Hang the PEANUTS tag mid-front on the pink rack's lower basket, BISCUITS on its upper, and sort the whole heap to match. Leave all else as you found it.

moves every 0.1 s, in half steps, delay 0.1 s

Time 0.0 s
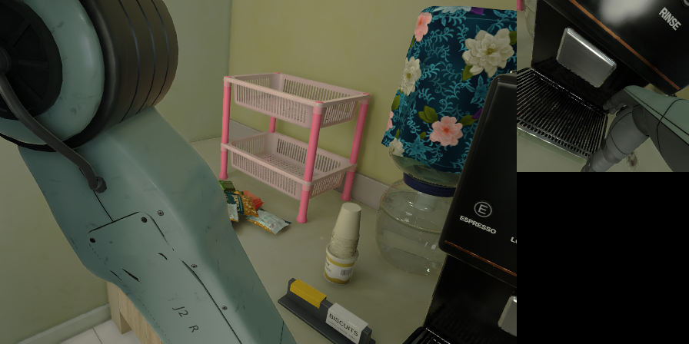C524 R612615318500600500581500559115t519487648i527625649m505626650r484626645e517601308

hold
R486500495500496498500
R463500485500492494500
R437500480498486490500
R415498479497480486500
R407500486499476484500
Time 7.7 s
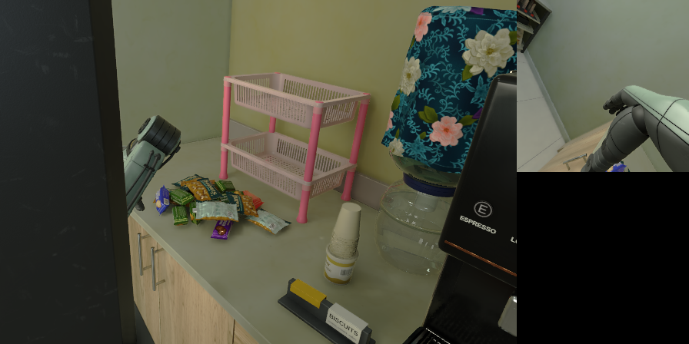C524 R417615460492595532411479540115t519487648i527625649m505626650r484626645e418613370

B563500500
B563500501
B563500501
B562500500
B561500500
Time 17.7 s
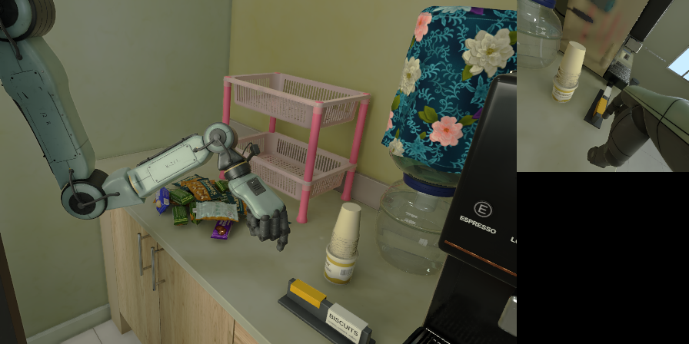C524 R515628438511599505568496427043t519513649i520599650m508553590r487548580e407610445

R519506479504536498500
R519506479504536496500
R519506481504534496500
R519506481504534496500
R519506481504536496500
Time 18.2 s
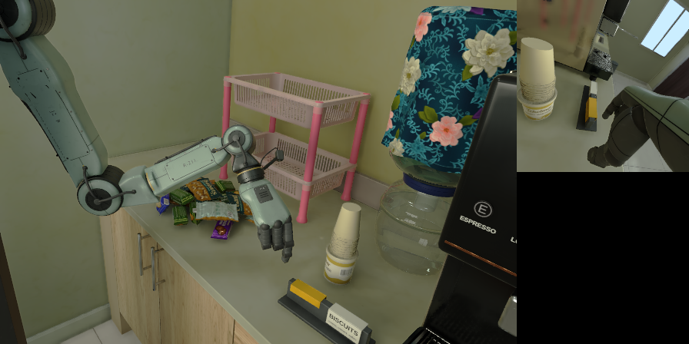C524 R521630432517598506536499407043t519513649i520599650m508553590r487548580e418607446

R519506479504536496500
R519508481504536496500
R519508481502536496500
R519508481502536494500
R519508481502534494500
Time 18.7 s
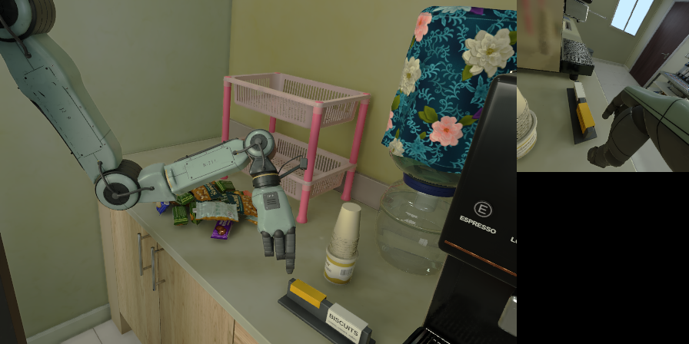C524 R527632427522597502505501400043t519513649i520599650m508553590r487548580e426604447

R519508481502534494500
R519508481502536494500
R519508481502536494500
R519508481500536494500
R521508483500534494500
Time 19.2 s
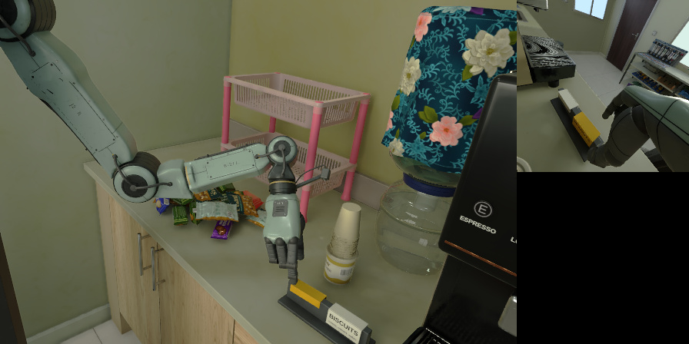C524 R532634421528596495470504405043t519513649i520599650m508553590r487548580e436598447

R521508483500534494500
R519508483500536494500
R519508483500536494500
R517508485500530496500
R512506488500522496500
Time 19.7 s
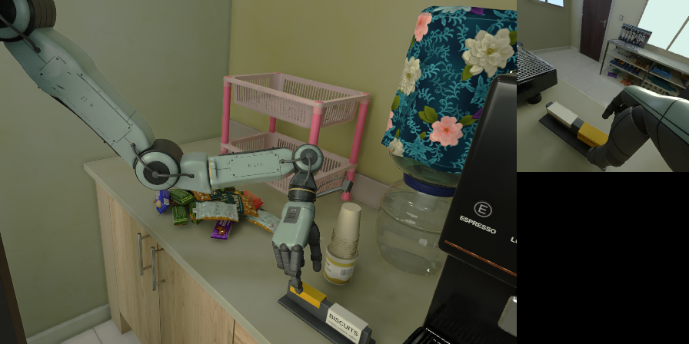C524 R538637416530594485440506420043t519513649i520599650m508553590r487548580e449589447

R506502492500514498500
R502500498
hold
hold
hold
R500512504500498500500
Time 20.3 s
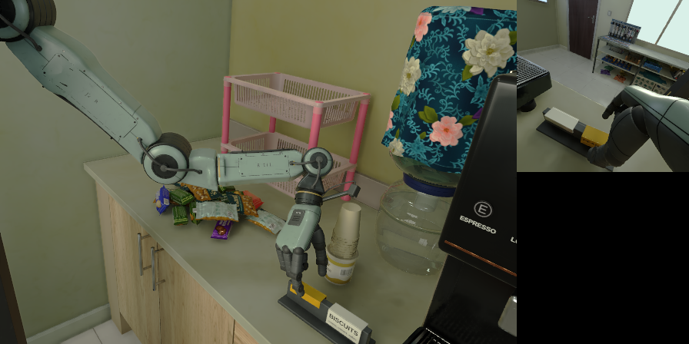C524 R540637414530594482434507426043t519513649i520599650m508553590r487548580e454584446

R500526508500496500500t501503500i500496500
R498530508t501504500i500495500
R498530506t501505500
R500524502t500504500i500495500
R500516500t500504500i500495500
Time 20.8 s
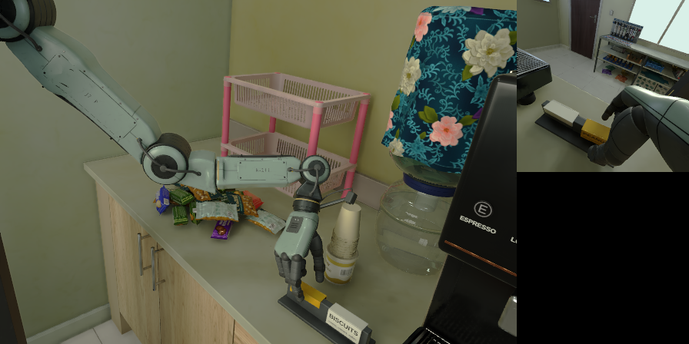C524 R540644416530594483435507424038t520517649i520594650m508553590r487548580e454585447

R500508500t500504500i500495500
Rt500504500i500494500
Rt500504500i500494500
Rt500505500i500494500
Rt500505500i500494500
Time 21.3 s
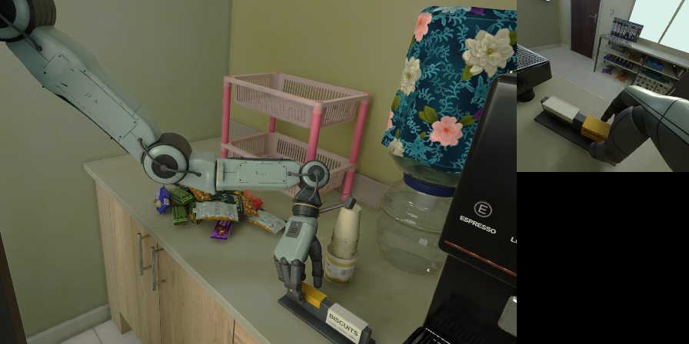C524 R540646416530594483435507424028t520523649i520586650m508552589r487548580e454585447

Rt500505500i501494500
Rt500505500i501494500
R500498500t500506500i501494500
R500490500t500506500i500499500
R500480500t500506499
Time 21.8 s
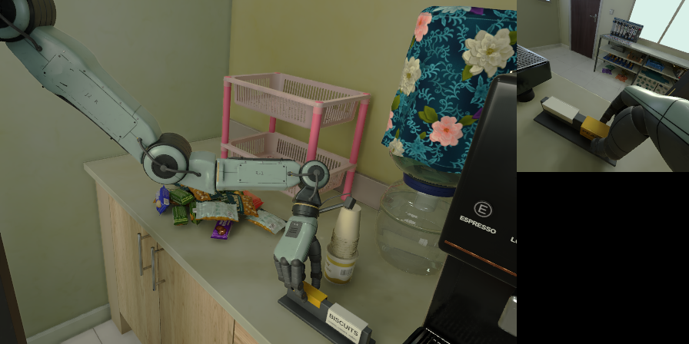C524 R540646416530594483435507424016t520530649i521579651m508552589r487548580e454585447

R500468500t500503499i500495499
R500460500t500505499i501490498m500500498r500500498
R500460500t501508498i502486497m500500496r500500496
R500466500t501511497
R500480500m500500496r500500496
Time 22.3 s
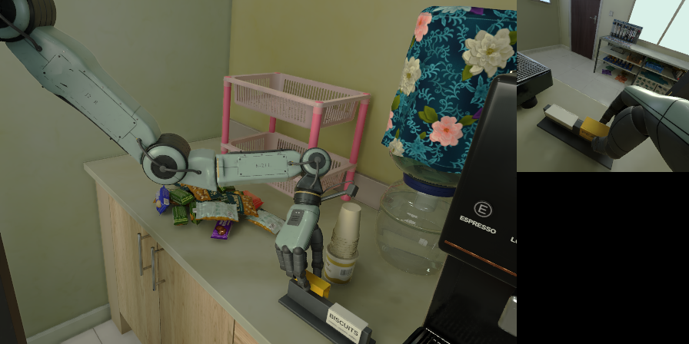C524 R540637416530594483435507424013t520532649i521576650m508553587r487548578e454585447

Rm500500496r500500497
Rm500500496r500500497
Rm500500496r500501497
hold
Rm500500496r500501497
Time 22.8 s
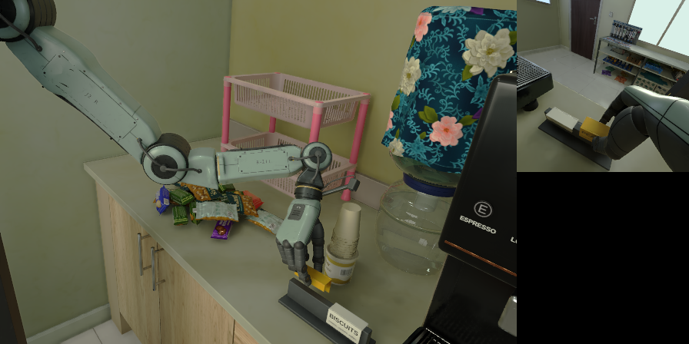C524 R540635416530594483435507424012t520533649i521576651m508553581r487549573e454585447

hold
Rm500501497r500501497
R498498502500498500500
R496486510500492500500
R493474522500484500500r500501499
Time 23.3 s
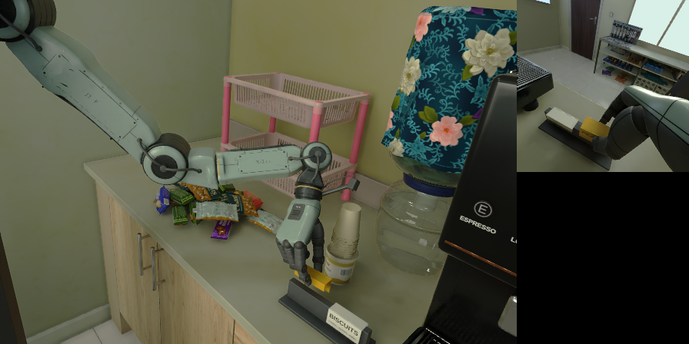C524 R540635416530594483435507424013t520533649i521576651m508554576r487550568e453585447

R487478535500474500500
R484486545500468500500
R484492551500464500500
R484494551500464500500
R484494549500464500500
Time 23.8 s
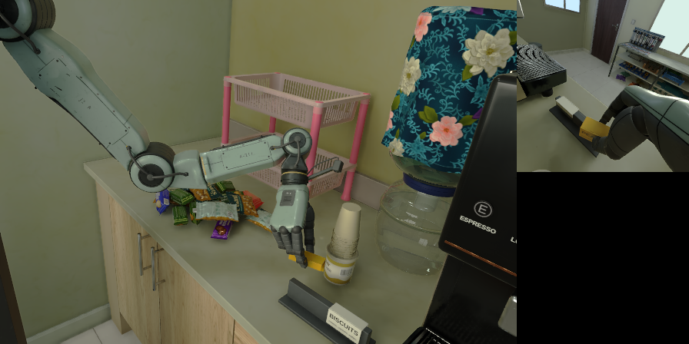C524 R536629428534594493460507409013t519533649i521576651m508554576r487551567e441595451

R486494549500464500500
R486494551500464500500
R486494551500464500500
R486494549500464500500
R486492549500464500500
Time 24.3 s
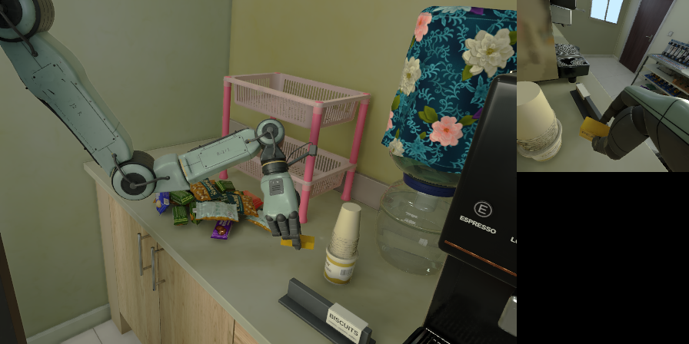C524 R532628441534594503491507401013t519533648i521576651m508554576r487551567e432600453

R486494549500464500500
R486494551500464500500
R486492549500464500500
R486494549500464500500
R486494551500464500500
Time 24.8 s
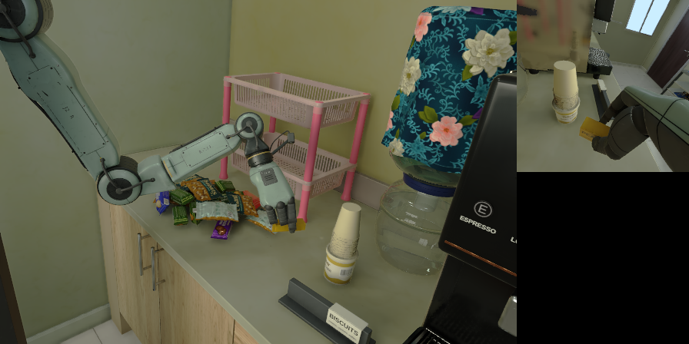C524 R528626455531594514526506404013t519533648i521576651m508554576r487551567e422605454

R486494549502464500500
R488492549502464500500
R486492551500464500500t502510498
R488492551500464500500
R488494551500464500500
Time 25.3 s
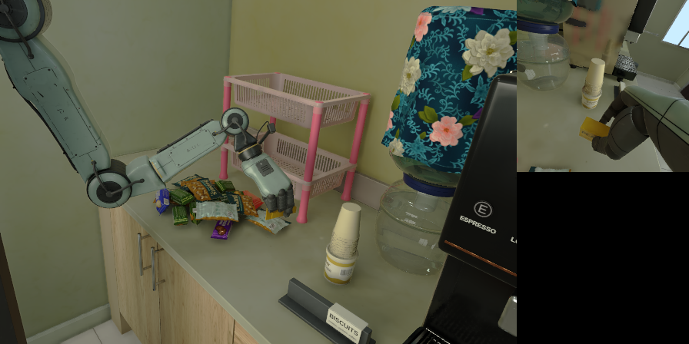C524 R524624470524594523557506418013t520533649i521576651m508554576r487551567e416607454

R488494551500464500500
R486494549502464500500
R488492549502464500500
R488492551500464500500
R488492553500464500500
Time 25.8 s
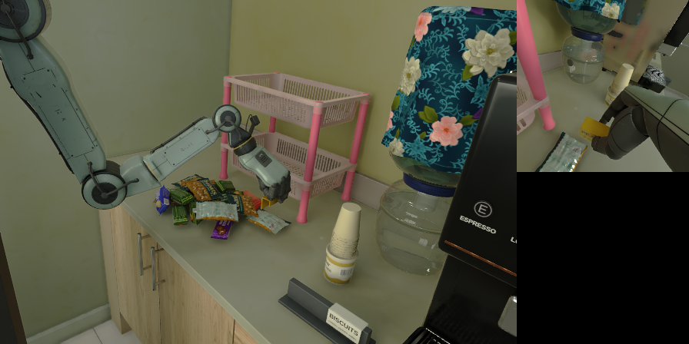C524 R519622486513594530584506446013t520533649i521576651m508554576r487551567e413608454

R486494551502464500500
R486494551502464500500
R488492551500464500500
R488492551500464500500
R488492551500464500500
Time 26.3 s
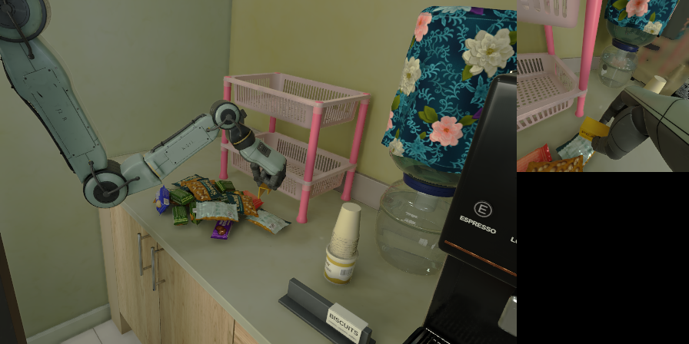C524 R516620499503595533597505475013t520533649i521576651m508554576r487551567e414608455

R488492553502462500500
R488492553502462500500
R488494551500464500500
R488494553500464500500
R486494553500464502500
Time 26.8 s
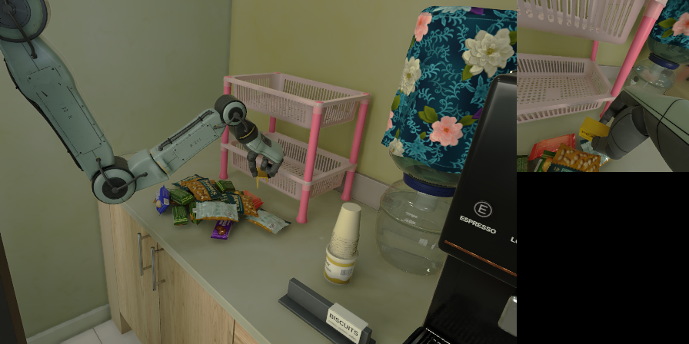C524 R512618513492595531599505511013t520533649i521576651m508554576r487551567e418606458

R488492551502466502500
R488492551502464500500
R488492553502464500500
R486492555500464500500
R488492555500464500500
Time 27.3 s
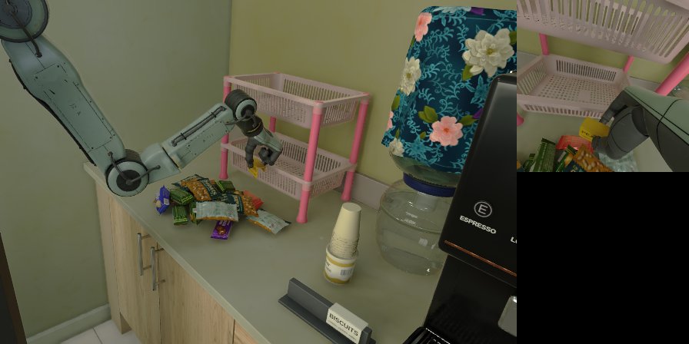C524 R507616529480595526588506547013t520533649i521576651m508554576r487551567e426601464

R494494554502468500500
R500498556502470500500
R512502552500478500500
R522504545500486500500
R515502527
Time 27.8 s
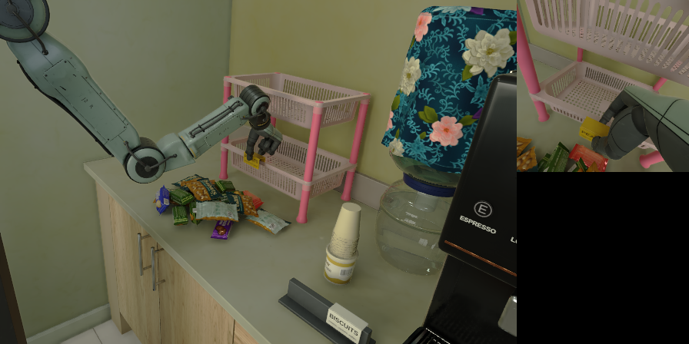C524 R506616543474595519573506569013t520533649i521576651m508554576r487551567e433596470

R504500508502500498500
hold
hold
hold
hold
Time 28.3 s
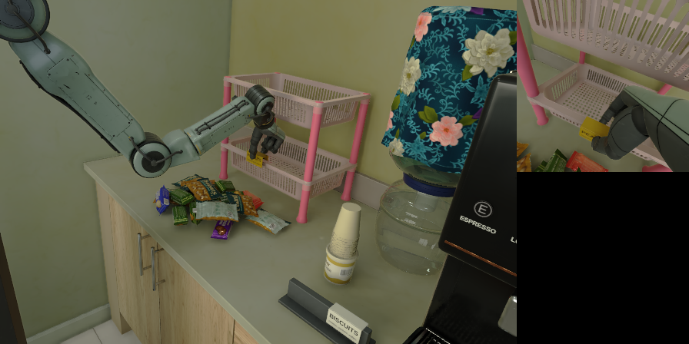C524 R508616546474595519571505571013t520533649i521576651m508554576r487551567e435594472

hold
hold
R510502508
R521504515500498502500
R521508517
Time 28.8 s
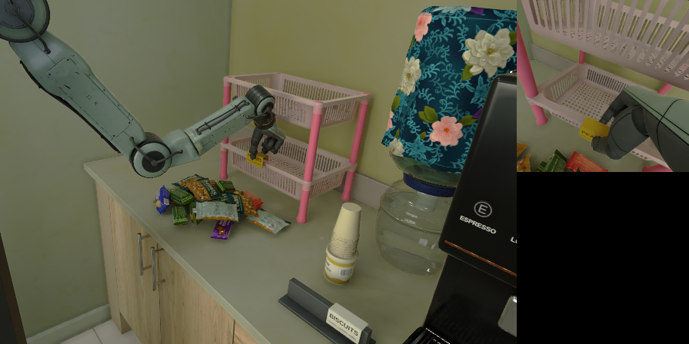C524 R509616547474595519571505570013t520533649i521576651m508554576r487551567e436593472

R519512513
R510516506
R502516502
R500518500
R500518500
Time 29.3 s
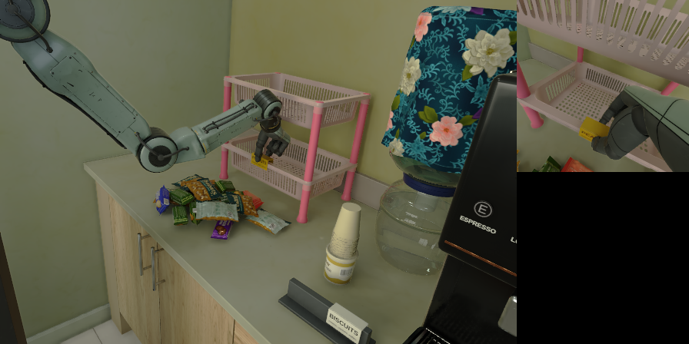C524 R513620550473594519570506571013t520533649i521576651m508554576r487551567e439591474

R502512502
hold
hold
R500500500
hold
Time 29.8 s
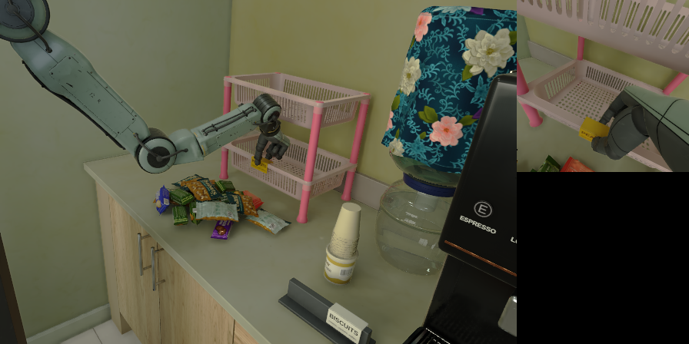C524 R513622550473594519570505571013t520532649i521575651m508554576r487551567e438591473

hold
Rt501505499i500495498
R500502500t500499500i500499500
Ri500501500
hold
Rt500499500i500501500
Ri500501500
Rt500495500i499505500m500500501r500500501
R500496500t500493500i499510500m500501504r500498506
R500476500t500491500i499511500m500500507r500499506
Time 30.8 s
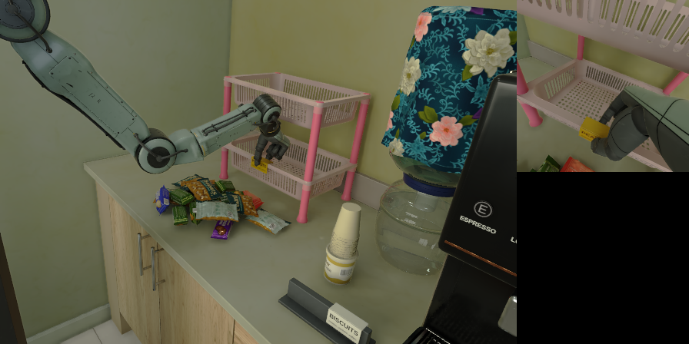C524 R513623550473594519570505571018t520529649i521579651m508554576r487551568e438591473

R496454496t500490500i499511500m500500507r500499507
R475452475t500490500i499510499m500500506r500499506
R450464452t500491500i500509499m500499506r500498505
R437480432500500500500t500495500r500499503
R439490418498498498500t500499500i500503500m500499503
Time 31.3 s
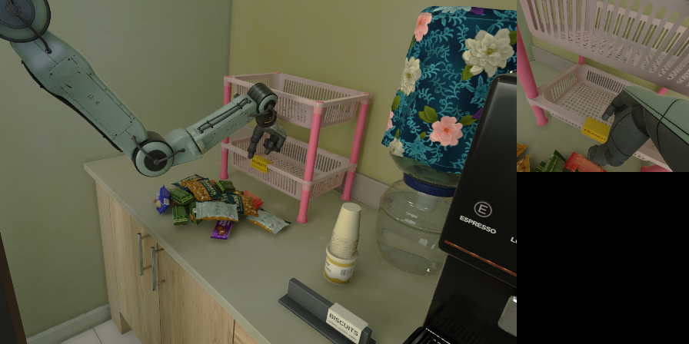C524 R508613545474595519570505571042t519514649i520596650m508554587r487549578e435594471

R466498405492498492500t500501500r500500501
R498502400487498486500
R518504397485498485500
R528504397483498483500
R530504397481498481500
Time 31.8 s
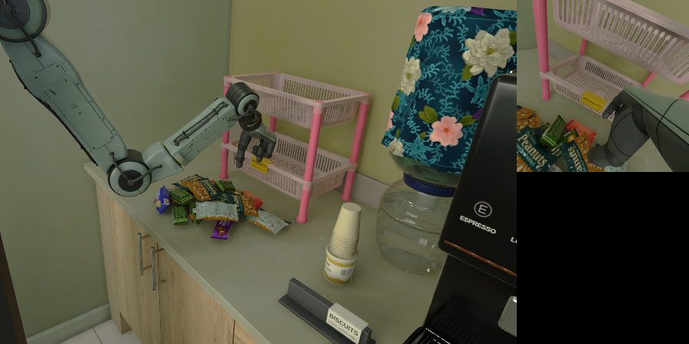C524 R502612518484598513570502571043t519513649i520599650m508553589r487548580e426602459

R530506399481498481500
R530508399481498481500
R530508399483498483500
R532508399483500483500
R532510401483500481500
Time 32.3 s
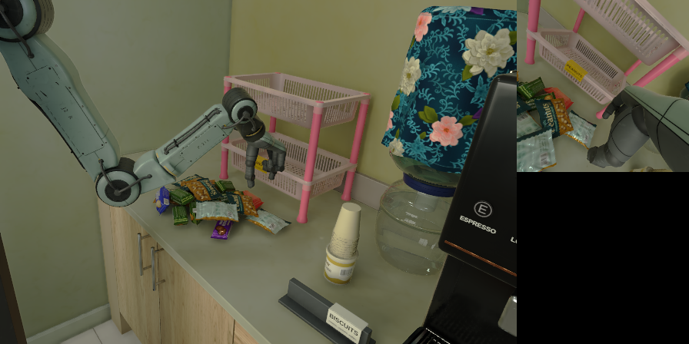C524 R512614489502600497570500572043t519513649i520599650m508553589r487548580e423605451

R532512401481500481500
R534512401481500481500
R536514403483498483500
R536518403483500483500
R538522404483500483500
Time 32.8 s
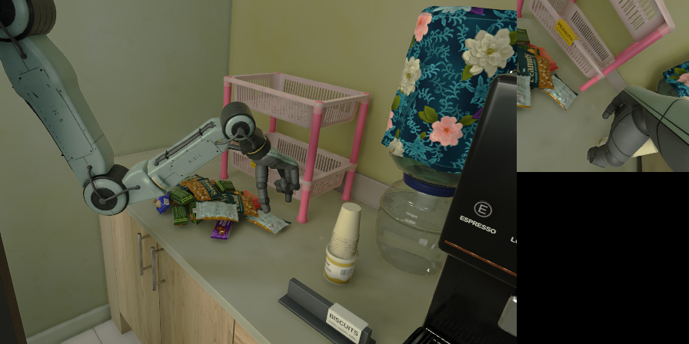C524 R522617461520596482569499572043t519513649i520599650m508553589r487548580e420606444

R540522406483500483500
R542524408483500483500
R545526410483500483500
R549530412485500485500
R551534414485500485500
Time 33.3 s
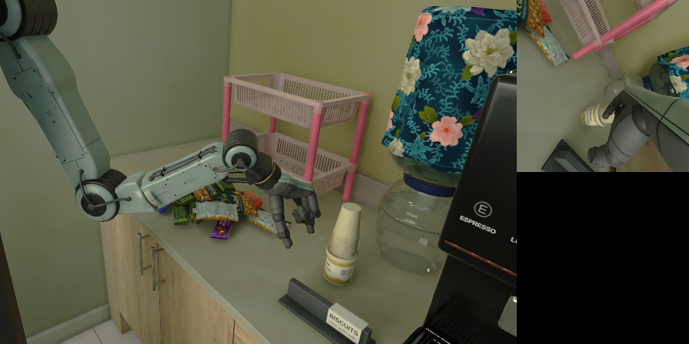C524 R536624431536587467569499573043t519513649i520599650m508553589r487548580e420606436

R553536416483500485500
R555538418485500485500
R555538418485500485500
R553538422485500485500
R546532436487500486500
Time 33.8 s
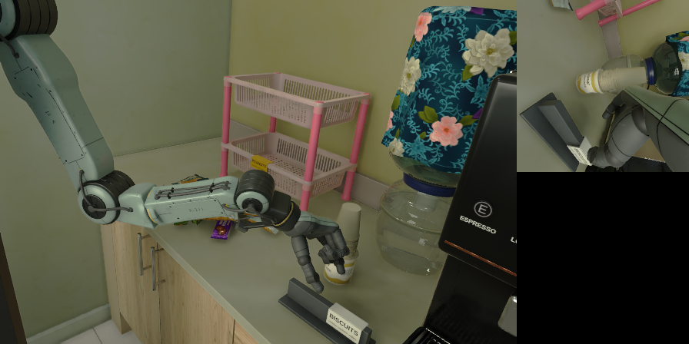C524 R550633409546577457569500573043t519513649i520599650m508553589r487548580e425604431

R534524453492502490500
R519512477496500494500
R506504496498500498500
hold
hold
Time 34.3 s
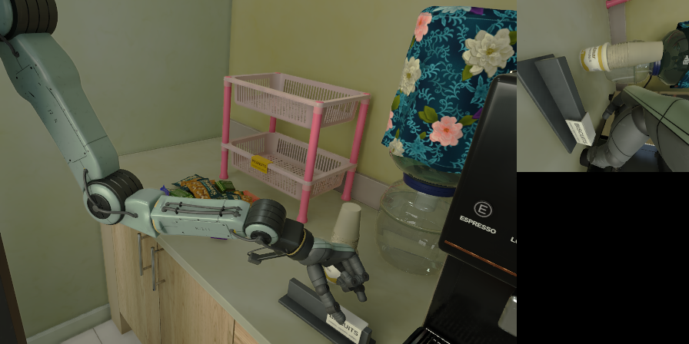C524 R558638398551571451569500572043t519513649i520599650m508553589r487548580e429601427

hold
R500500500
hold
hold
R498512500t500503500i500496500
R498526498t500505500i500495500
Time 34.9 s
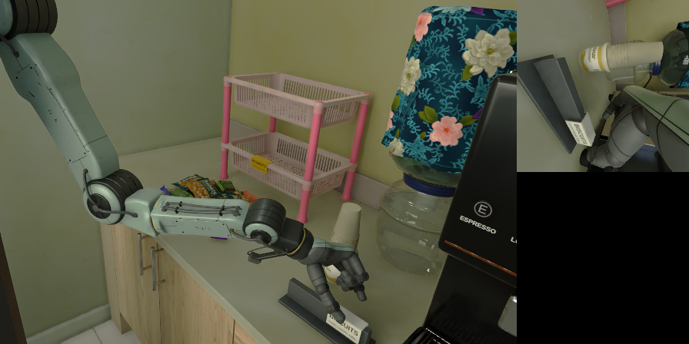C524 R558638398551571451569500572043t519513649i520599650m508553589r487548580e429601428

R500534498i500495500
R500532500t500504500i500495500
R500524500t500504500i500495500
R498518502t500504500i500495500
R500508500t500504500i500495500
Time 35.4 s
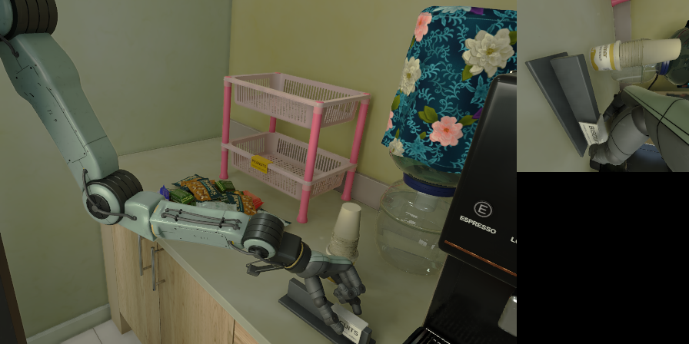C524 R558647398551571451569500572032t519520649i520591650m508553589r487548580e428601428

Rt500504500i500495500
Rt500504500i500495500
Rt500505500i500495500
Rt500505500i500495500
Rt500505500i500495500
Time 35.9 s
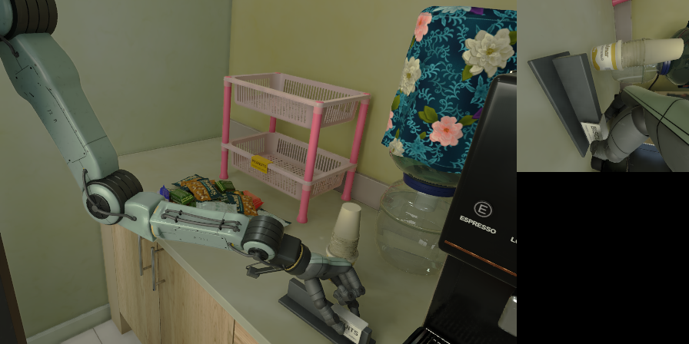C524 R558647398551571451569500572022t519526649i520583650m508553589r487548580e428601428

Rt500505500i501495500
R500498500t500505500i501495500
R500490500t500506500i501495500
R500480500t500501500i500499500
R498468500t500504499i500496499m500500499r500500499
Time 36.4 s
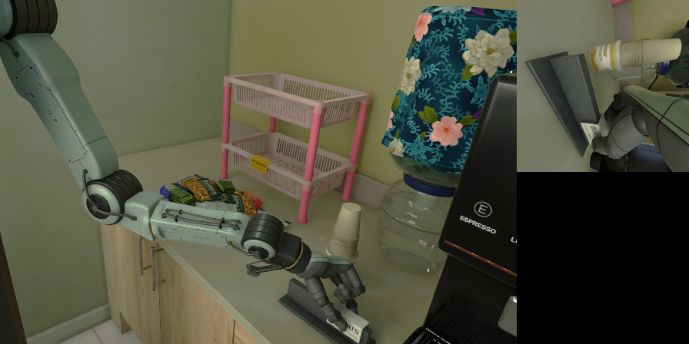C524 R558646398551571451569500572014t520532649i521578651m508553589r487548580e428601428

R500460500t501508498i501492498m500500496r500500497
R500460500t501511497i501490497r500500496
R500466500m500500496r500500496
R500480500t501511497i502489497m500500496r500500497
Rm500500496r500500497
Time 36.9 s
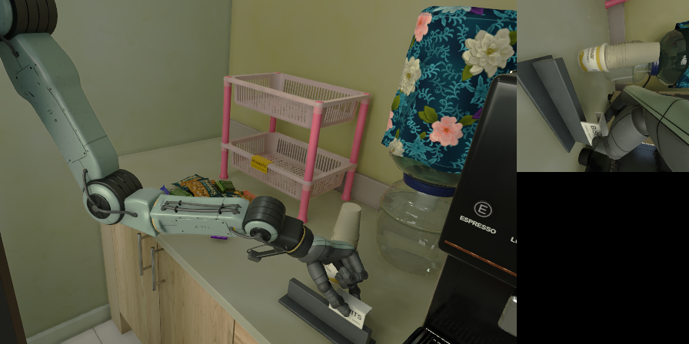C524 R558636398551571451569500572012t520533649i521577650m508553585r487548575e429601427

Rm500500496r500500497
Rm500500496r500501497
Ri501489497m500500496r500501497
hold
Rm500501497r500501497
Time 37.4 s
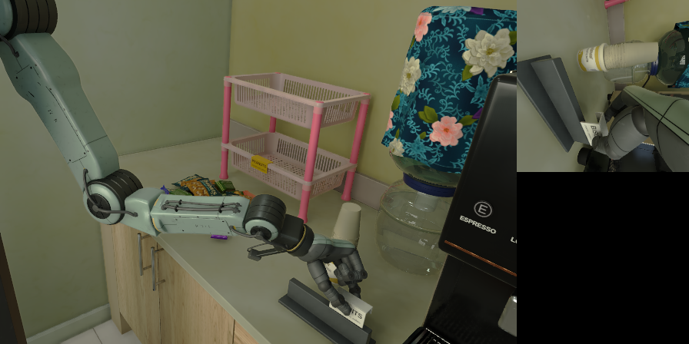C524 R558636398551571451569500572012t520534649i521577650m508553578r487549570e429601427

hold
R498496504
R495476514r500502499
R487456529
R474444553
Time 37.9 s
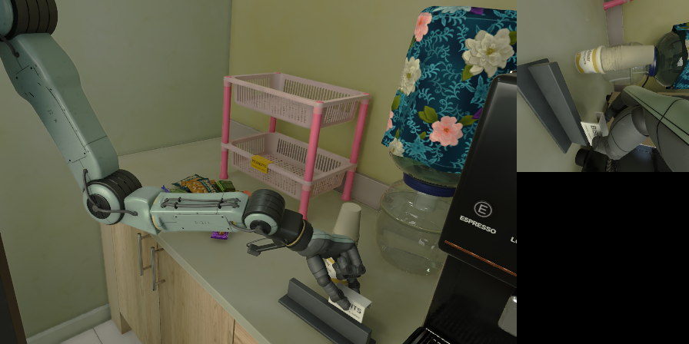C524 R557632400551571451569500572012t520534649i521577650m508554576r487551567e428601428

R463442574502500500500
R461442584
R461442584
R463442584
R465444583
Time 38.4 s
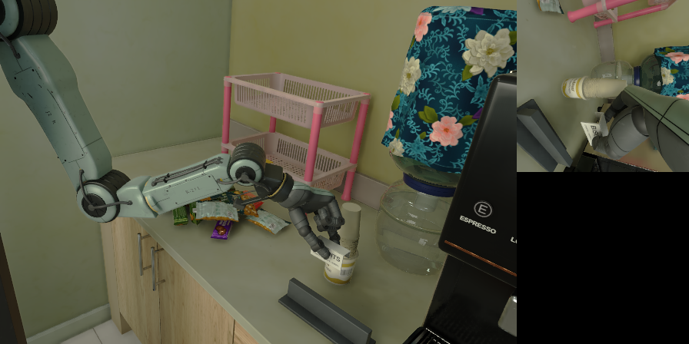C524 R547616421552571452569499573012t520534649i521577650m508554576r487552567e421606435

R465444585502500500500
R463444587
R465444587
R467444589
R467444589
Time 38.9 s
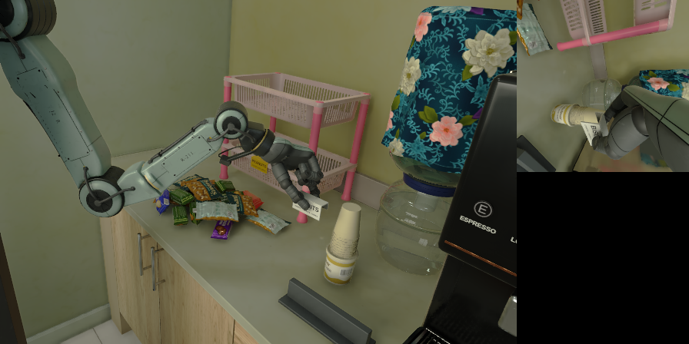C524 R537601444552571452569498572012t520534649i521577650m508554576r487552567e419607443

R467444589
R467446589
R465448589502500500500
R465448589
R468448591
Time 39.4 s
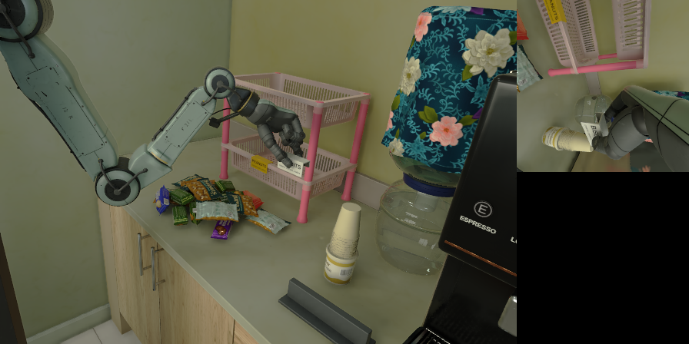C524 R527585469552571453569498572012t520534649i521577650m508554576r487552567e422605453

R468450591
R468452591500500502500
R468454591
R466454591502502502500
R466456593
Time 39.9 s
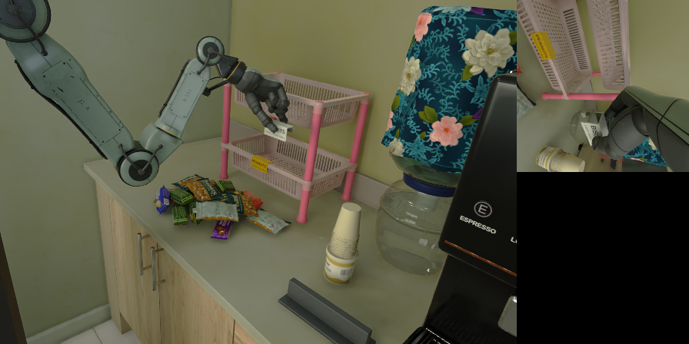C524 R517572495551572453569498572012t520534649i521577650m508554576r487552567e428599469

R468456593
R470460595
R470462597
R470464597500500500500
R472466599
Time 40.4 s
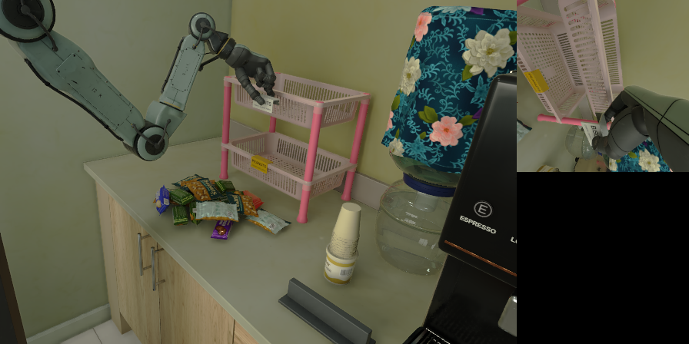C524 R508560521551572453570498571012t520534649i521577650m508554576r487552567e429590489

R480472597500500502500
R488478593
R505490576500500500500
R520498553
R517502525
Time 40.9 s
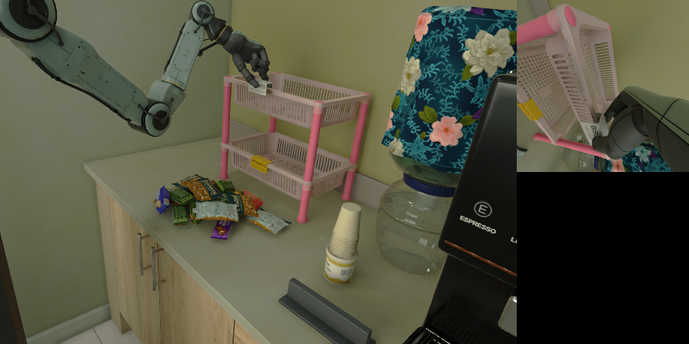C524 R505555546549572451571499571012t520534649i521577650m508554576r487552567e427578505

hold
hold
R500500498
hold
hold
